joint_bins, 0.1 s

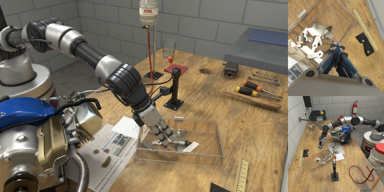R joints 47 67 42 25 50 114, 613 -496 116, 50 -6 -86, 8 -99 12, 0. Torso joints 100. Camera 438 -1006 637, 16 82 -55, 98 -19 -1

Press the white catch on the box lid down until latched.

132 134 119 128 130 130 0 128
